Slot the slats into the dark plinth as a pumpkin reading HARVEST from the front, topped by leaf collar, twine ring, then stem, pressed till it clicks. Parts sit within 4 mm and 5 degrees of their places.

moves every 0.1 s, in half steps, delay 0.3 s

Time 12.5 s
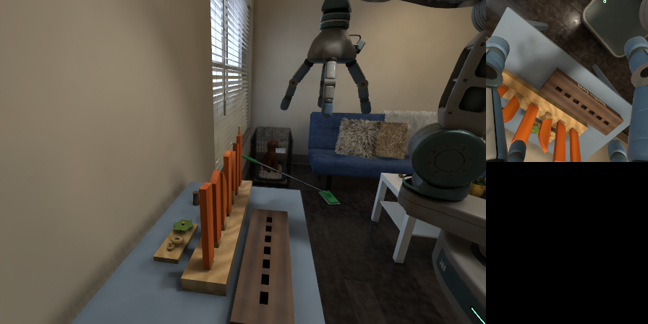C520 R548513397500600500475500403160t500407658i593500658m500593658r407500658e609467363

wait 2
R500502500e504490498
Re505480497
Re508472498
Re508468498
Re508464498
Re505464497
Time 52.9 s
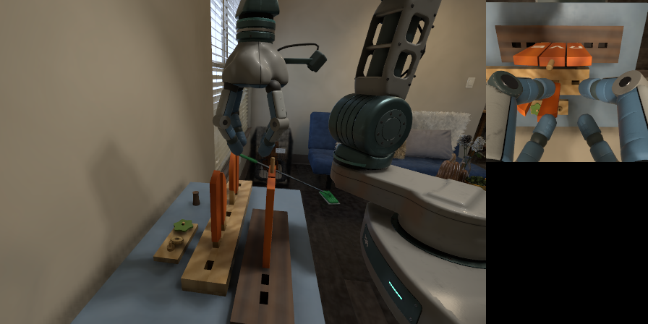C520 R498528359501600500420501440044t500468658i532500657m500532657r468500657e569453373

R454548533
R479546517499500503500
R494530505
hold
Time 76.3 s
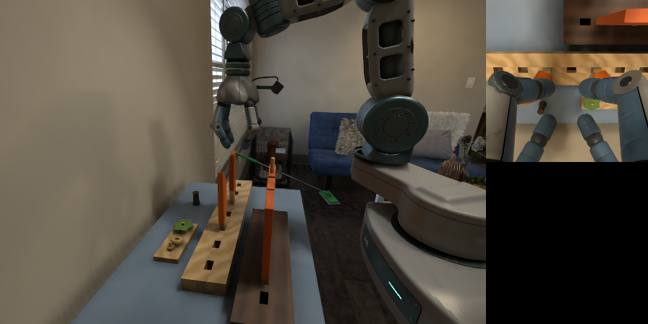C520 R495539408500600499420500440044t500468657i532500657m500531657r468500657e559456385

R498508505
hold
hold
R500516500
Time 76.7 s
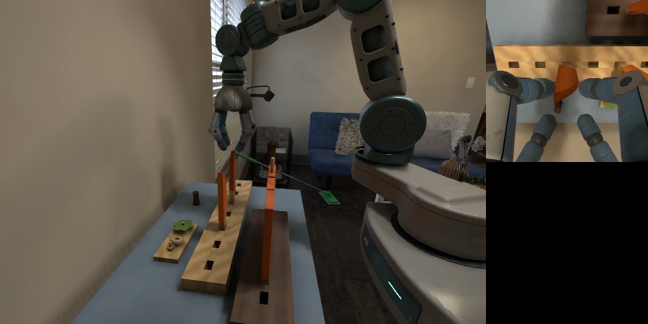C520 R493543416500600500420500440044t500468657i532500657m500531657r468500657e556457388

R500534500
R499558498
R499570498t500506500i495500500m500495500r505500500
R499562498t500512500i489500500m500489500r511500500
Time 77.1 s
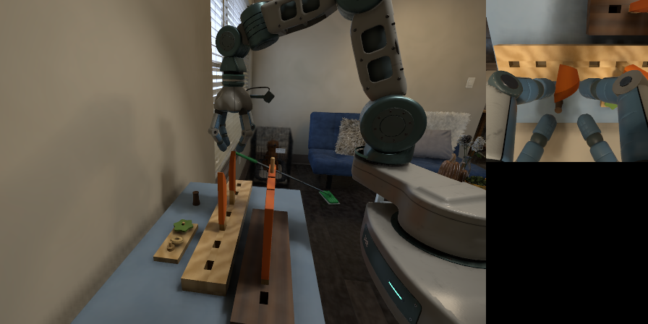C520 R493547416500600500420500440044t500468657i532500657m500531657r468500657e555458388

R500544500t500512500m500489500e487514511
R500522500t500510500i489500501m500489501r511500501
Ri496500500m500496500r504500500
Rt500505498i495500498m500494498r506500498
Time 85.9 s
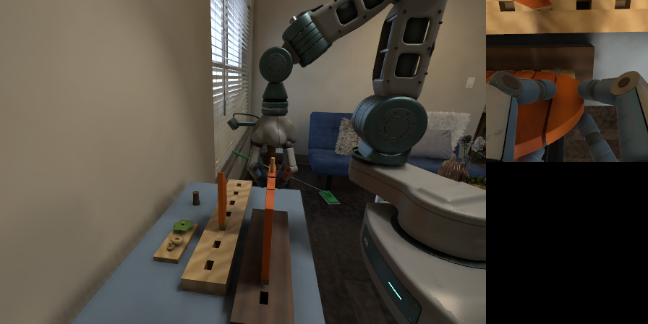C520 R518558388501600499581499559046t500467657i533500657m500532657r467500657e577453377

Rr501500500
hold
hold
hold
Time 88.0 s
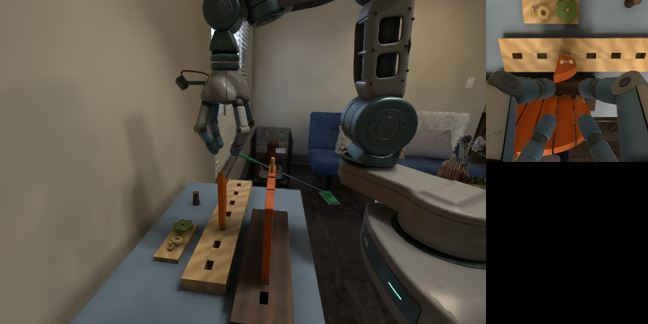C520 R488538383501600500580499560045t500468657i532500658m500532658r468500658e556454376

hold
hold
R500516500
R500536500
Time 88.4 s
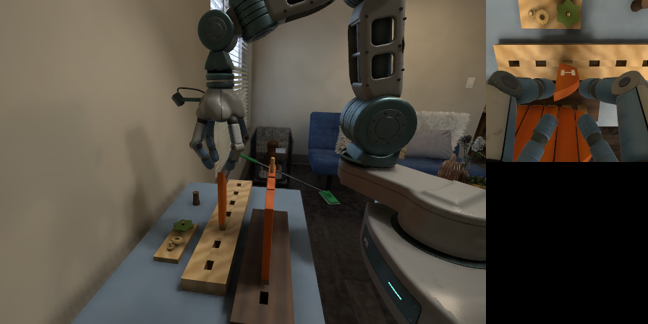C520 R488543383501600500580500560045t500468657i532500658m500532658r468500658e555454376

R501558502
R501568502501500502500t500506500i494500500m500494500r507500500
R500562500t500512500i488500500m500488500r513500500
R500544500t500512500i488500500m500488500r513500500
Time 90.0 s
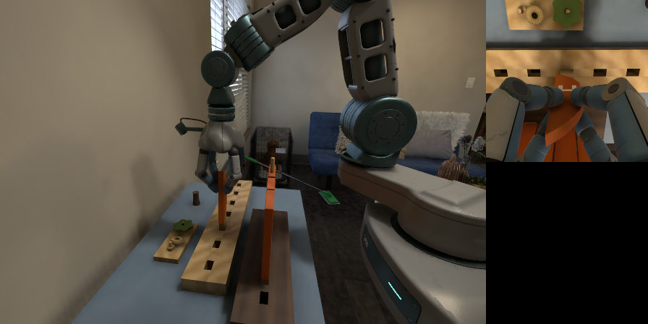C520 R488558383500600500580500560018t500482655i518500656m500519656r481500657e550455376

R506464499500466500500
R514472498499460498500
R523480498499460498500
R529490495500460500500
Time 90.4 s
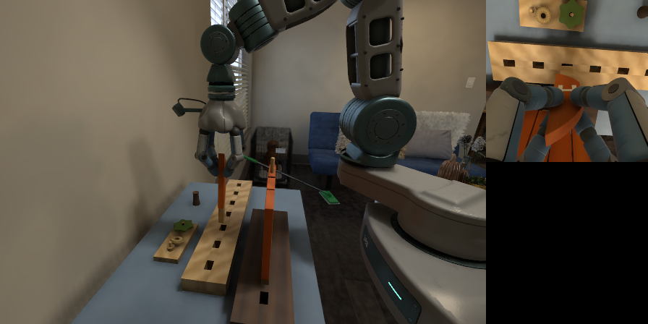C520 R488547383499600500571500570018t500482655i518500656m500519656r481500657e555454376

R531494492500460500500
R529498486500460500500
R524500480500460500500
R516500474499460498500
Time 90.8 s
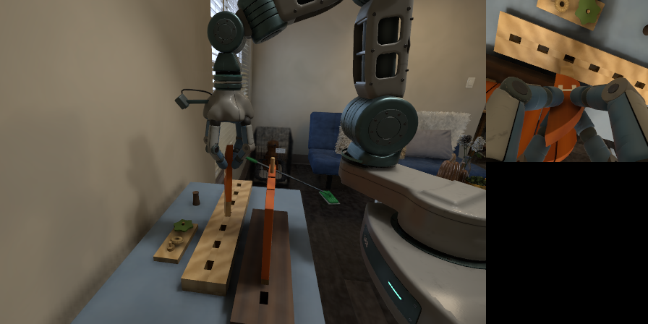C520 R493544382499600500548500588018t500482655i518500656m500519656r481500657e562454376

R509498469501460497500
R504498467500460500500
R503498465500460500500
R503498465499460498500t500520488m499468478r534499475
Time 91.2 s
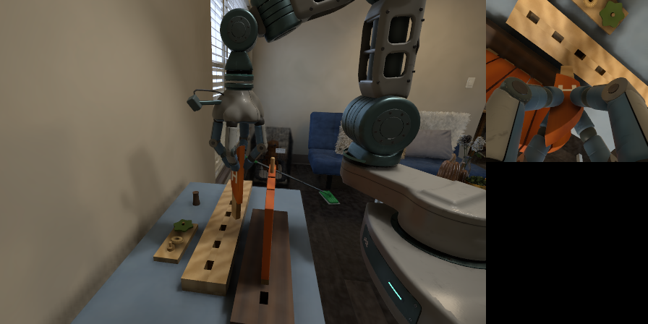C520 R498544378500600500520500598018t500482655i518500656m500519656r481500657e565453375

R501498466499460498500
R501498466500460500500
R501498466500460500500
R501498466500460500500
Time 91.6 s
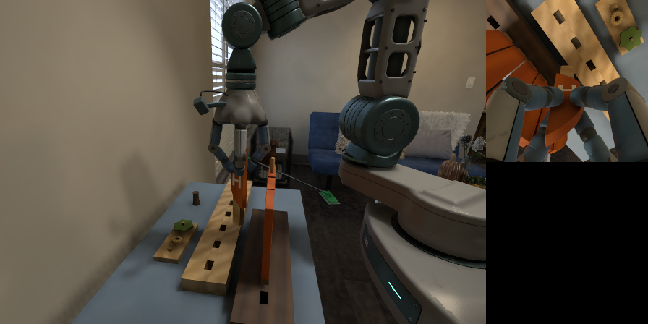C520 R498543370500600500490500600018t500482655i518500656m500519656r482500656e566453374

R501500466500460500500
R501498466500460500500
R501498466500460500500
R501498466500460500500
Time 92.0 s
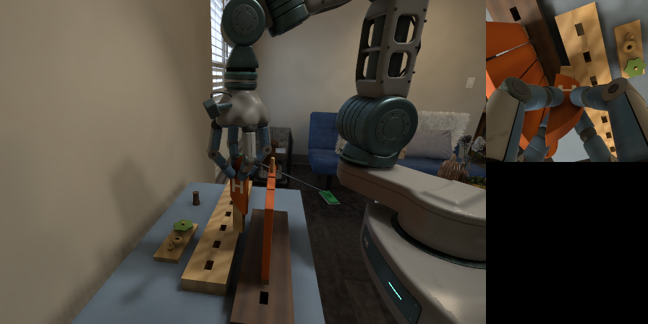C520 R498543363500600501462499592018t500482655i518500656m500519656r482500656e565453374

R501498466499462498500
R501498466499460498500
R501498466500460500500
R501498466500460500500
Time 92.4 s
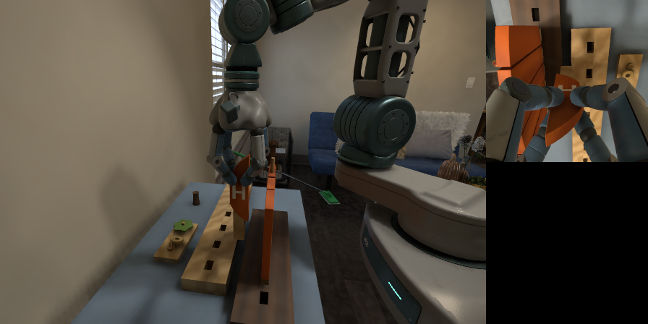C520 R499543356500600501436499577018t500482655i518500656m500519656r482500656e564453373

R501498466500460500500
R501500466498460501500
R501498466498460501500
R501498466500460500500t500519489i468499478m499468478r534499476
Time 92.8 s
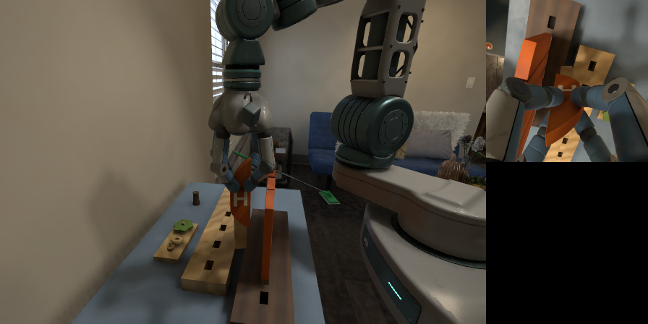C520 R499542349500600501417499555018t500482655i518500656m500519656r482500656e563453372

R501498466500460500500i468499478m499468478r534499476
R501498466500460500500i468499478m499468478r534499476
R501498466500460500500i468499478m499468478r534499476
R501498466500460500500i468499478m499468478r534499476
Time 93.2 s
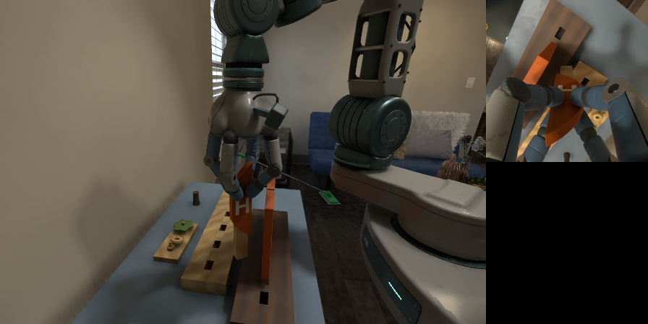C520 R499542342499600500404499529018t500482655i518500656m500519656r482500656e561453370

R501500466500462500500i468499478m499468478r534499476
R504498467500460500500i468499478m498468478r534499476
R507498468500460500500i468499478m498468478r534499476
R516498473500460500500i468499478m498468478r534499476
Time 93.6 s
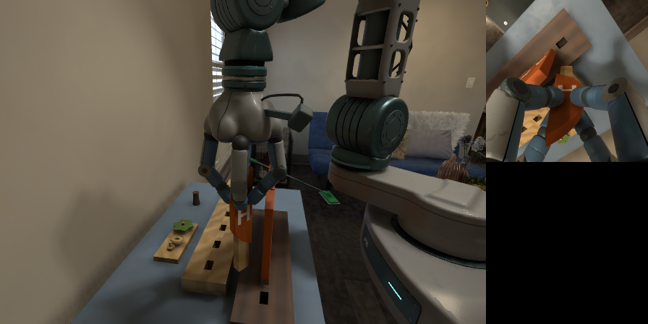C520 R499542334499600500400499499018t500482655i518500656m500519656r482500656e558453368

R524500480500460500500i468499478m498468478r534499475
R530500488500460500500i468499478m498468478r534499475
R531502494500462500500i468499478m498468478r534499475
R531510500500464500500i468498478m498468478r534499475
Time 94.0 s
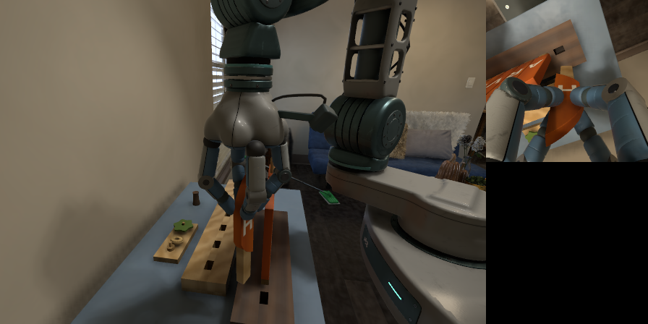C520 R502542328499600500404499470018t500482655i518500656m500519656r482500656e558453368

R529522504500468500500i468498478m498468478r534498475
R519534507499480498500i468498478m498468478r534498475
R510540506i468498478m498468478r534498476
R503528505i468498478m498468478r534498476
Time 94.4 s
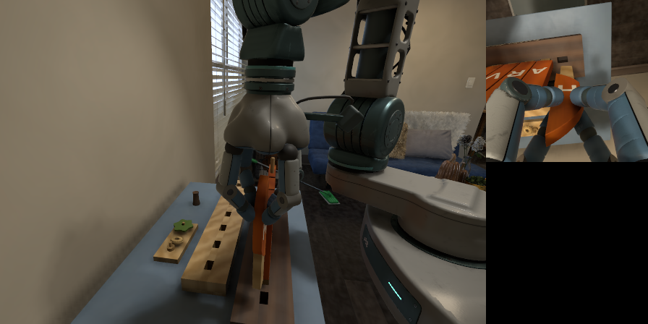C520 R508543327498600500416499445018t500482655i518500656m500519656r482500656e561453371

Ri468498478m498468478r534498476
Ri468498478m498468478r534498476
Ri468498478m498468477r534498475
Ri468498478m498468477r534498475
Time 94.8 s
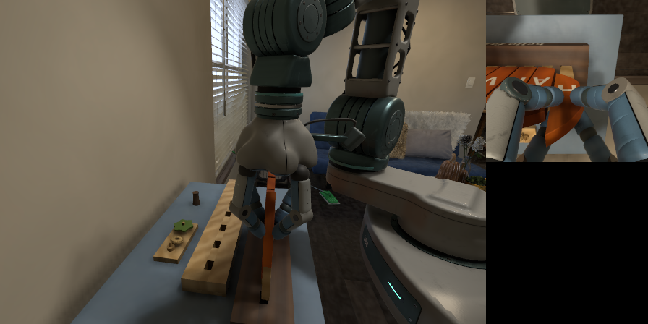C520 R510550328499600500420499441018t500482655i518500656m500519656r482500656e561453370

R500500500501500502500i468498478m498468478r534498476
R500502500i468498478m498468478r534498475
R501506502499498503500i468498478m498468478r534498475
R501508502i468498478m498468478r534498475
R501508502501500502500i468498478m498468478r534498475
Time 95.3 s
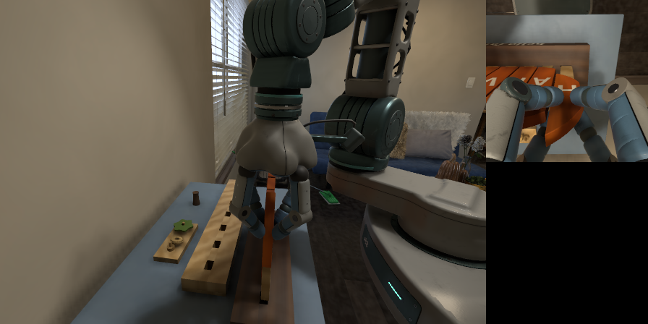C520 R510550328499600500420499441018t500482655i518500656m500519656r482500656e561453370

R500508500i468498478m498468478r534498475
R499510498i468498478m498468478r534498475
R500510500i468498478m498468478r534498475
R500510500i468498478m498468478r534498475
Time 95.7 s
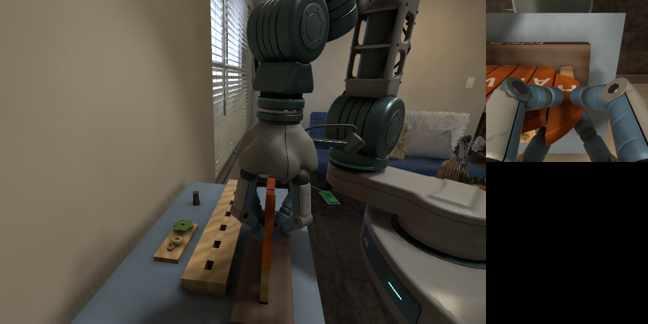C520 R510551329497600500420498440018t500482655i518500656m500519656r482500656e561453370

R500510500i468498478m498468478r534498475
R500510500i468498478m498468478r534498475
R500510500i468498478m498468478r534498475
R500510500i468498478m498468478r534498475
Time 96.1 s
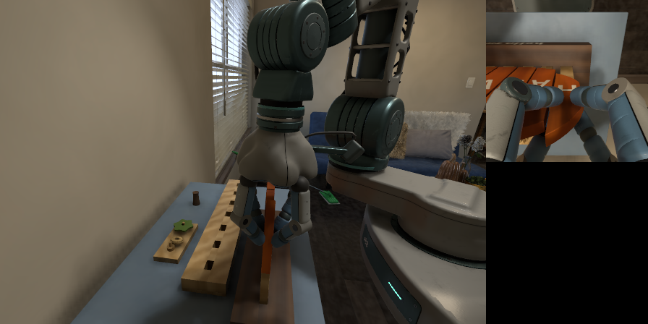C520 R510554328497600500420498440018t500482655i518500656m500519656r482500656e560453369

R500510500i468498478m498468478r534498475
R500510500t499519490i468498478m498468478r534498475
R500510500i468498478m498468478r534498475
R500508500t500510495i483499490m499483490r519499489
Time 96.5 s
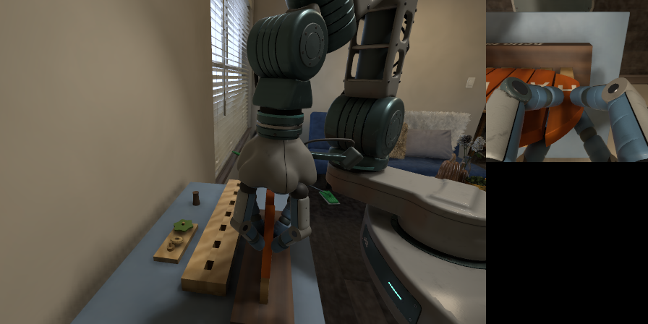C520 R510556328497600500420498440018t500482655i518500656m500519656r482500656e558453368

Rt500500499i499500500m500501500r499500500
R500502500t500498500i502500500m500502500r498500500
Rt500496500i504500500m500504500r496500500
Rt500491501i510500500m500509500r490500500
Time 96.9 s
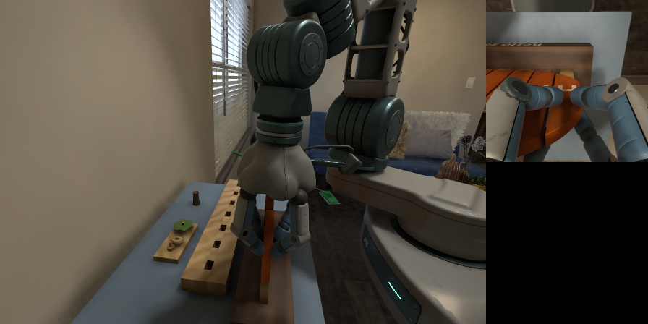C520 R510558328497600500420498440019t500481656i519500656m500519656r481500657e558453367

Rt500488501i512500500m500511500r489500500
Rt500491501
Rt500496501i504500501m500504501r496500501
hold
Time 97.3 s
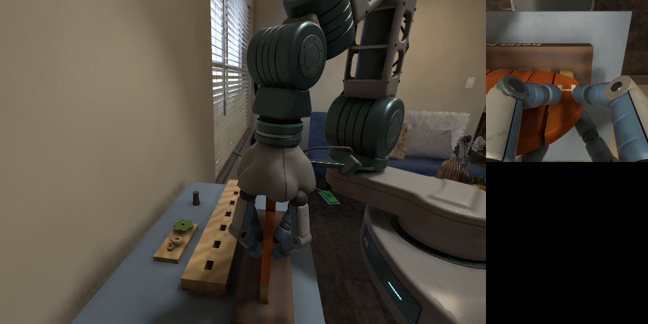C520 R510558328497600500420498440032t500474656i525500657m500526657r474500657e558453367

hold
Rt500501500
hold
hold
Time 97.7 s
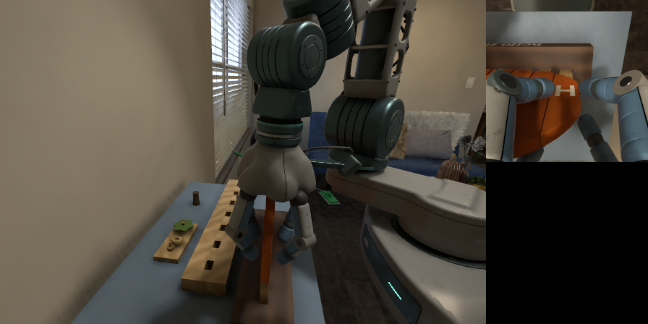C520 R510558328497600500420498440045t500468657i532500657m500532657r468500658e558453367

hold
hold
hold
hold
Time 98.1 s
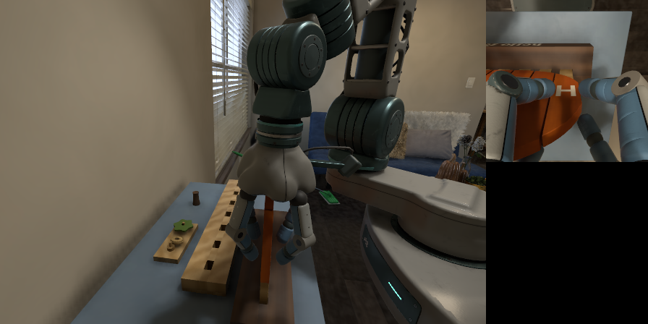C520 R510558328497600500420498440044t500469657i532500658m500532658r468500658e558453367

hold
R501480502t500494500i506500500m500506500r495500500
R501456502t500491500i509500500m500509500r491500500
R500428500
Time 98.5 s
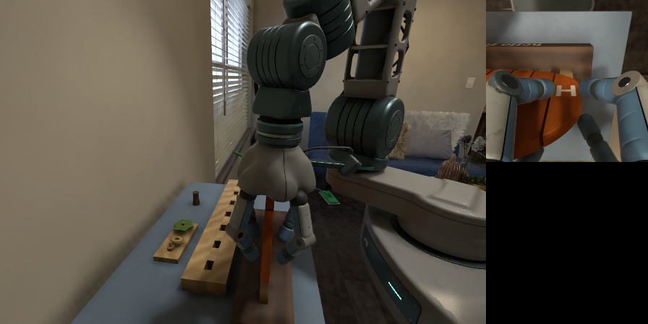C520 R510558328497600500420498440044t500469657i532500658m500532658r468500658e558453367

R496410502
R485404516
R470412534
R452442557
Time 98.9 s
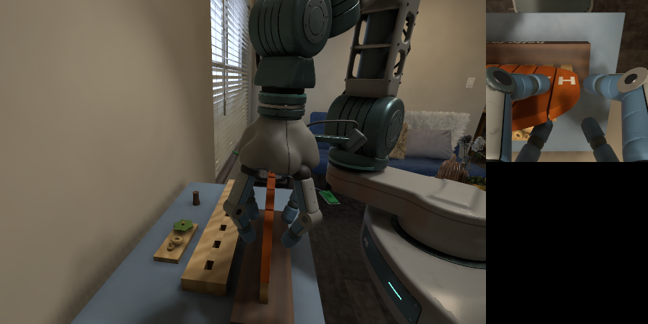C520 R510544329497600500420497440061t500460657i540500658m500540658r460500658e563453372

R437472572501500497500
R430492580
R429500583
R429504583500502500500
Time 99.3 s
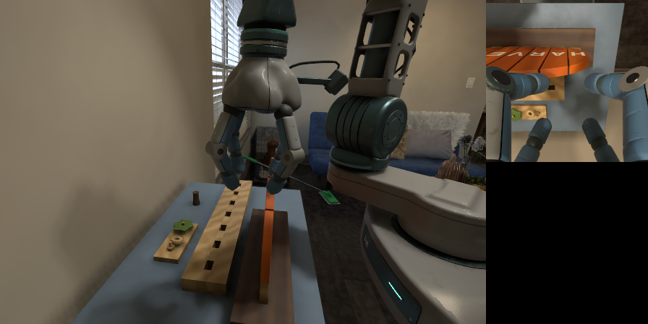C520 R501531339498600500420498440062t500460657i540500658m500541658r459500658e565453372

R427506584
R427510584
R429516583503502501500
R432528579
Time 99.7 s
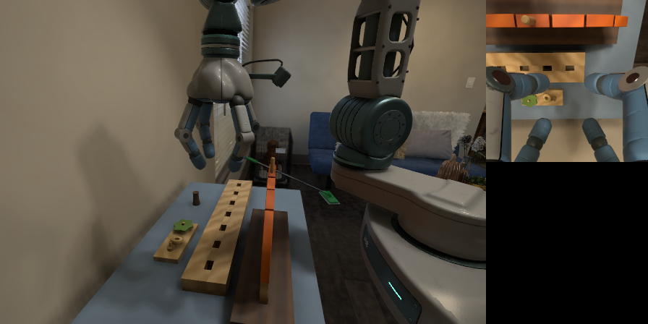C520 R486531357499600499419499441062t500460657i540500658m500541658r459500658e556453370

R434540576502502499500
R438556570
R445570562
R455584550
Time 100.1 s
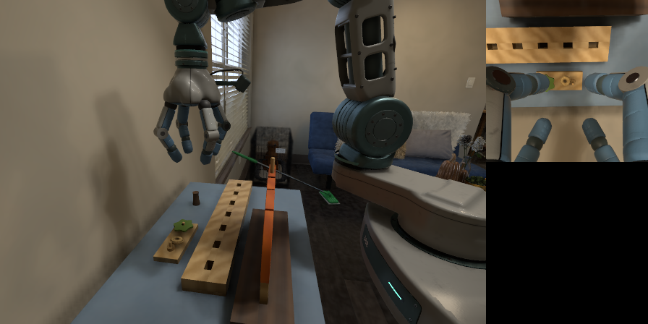C520 R472537374500600499419500442062t500460657i540500658m500541658r459500658e543457372

R465594539
R475602526e453538518
R483606515
R493606508
